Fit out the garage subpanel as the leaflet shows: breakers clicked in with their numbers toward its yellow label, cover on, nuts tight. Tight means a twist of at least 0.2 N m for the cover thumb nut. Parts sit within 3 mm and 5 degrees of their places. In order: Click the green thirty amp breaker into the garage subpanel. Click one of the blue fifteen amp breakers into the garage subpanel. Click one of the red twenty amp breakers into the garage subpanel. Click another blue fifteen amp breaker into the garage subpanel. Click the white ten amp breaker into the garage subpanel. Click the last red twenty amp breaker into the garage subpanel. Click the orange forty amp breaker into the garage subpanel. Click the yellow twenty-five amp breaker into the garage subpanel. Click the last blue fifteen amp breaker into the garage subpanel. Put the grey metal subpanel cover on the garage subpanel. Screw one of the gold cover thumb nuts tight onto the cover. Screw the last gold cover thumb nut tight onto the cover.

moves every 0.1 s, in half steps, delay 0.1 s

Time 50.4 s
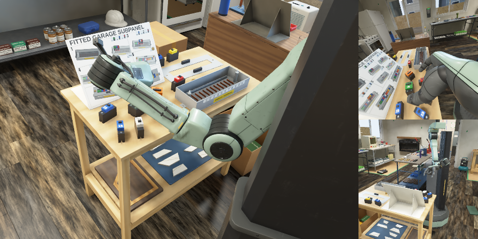C540 R476631461470571563590500544057t520504649i519608650m508553590r487548580e544622382

R503500501501500502500 B555496433
B555496435
B553496437
R501498497 B551496439
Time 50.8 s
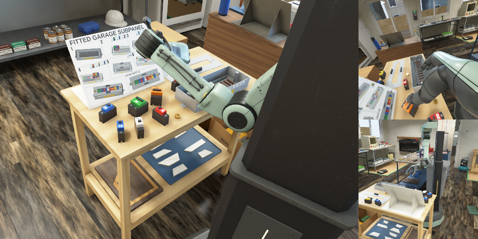C540 R511631503483571569597500524057t520504649i519608650m508553590r487548580e560622411

B549497443
B546497448
B541497452
B536498458
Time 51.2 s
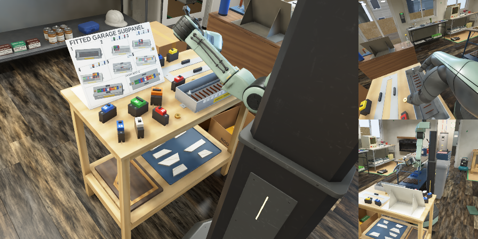C540 R551631535496571570600500505057t520504649i519608650m508553590r487548580e585622438

B531498466
B525499472
R496498498 B518499480
B511499487
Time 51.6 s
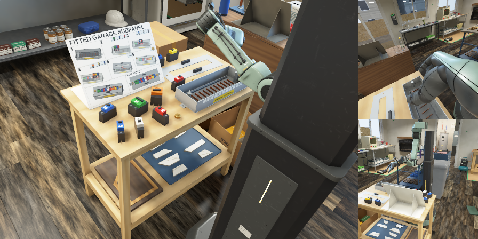C540 R572631548503571571600500496057t520504649i519608650m508553590r487548580e597622448

R495498496
B501499502
B502499508
B505499516
